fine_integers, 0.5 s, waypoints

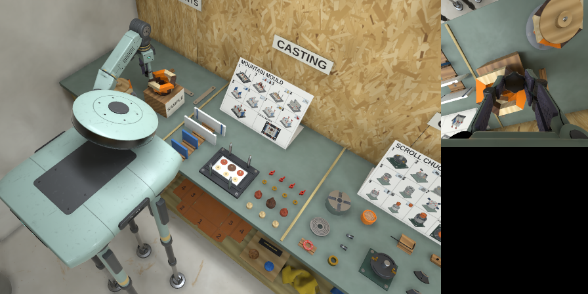R 580 389 225, 0 0 -100, 30 95 0, 39. Base. Camera -213 -611 1318, 49 33 -81, 61 -79 5
57991,38865,22460,4768,31007,-58,3900,0,0,0

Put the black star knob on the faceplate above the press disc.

51222,51428,20006,-2907,31235,-39,3032,3,0,0
